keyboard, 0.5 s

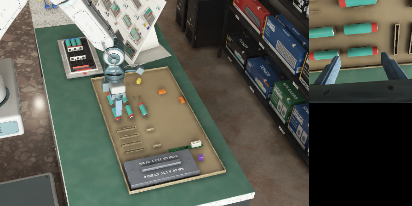R -97 1047 1201, 1 100 0, 29 0 -96, 75. Base. Camera 1105, 2 65 76, 100 -4 0

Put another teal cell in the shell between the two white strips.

> d1 f3 s3
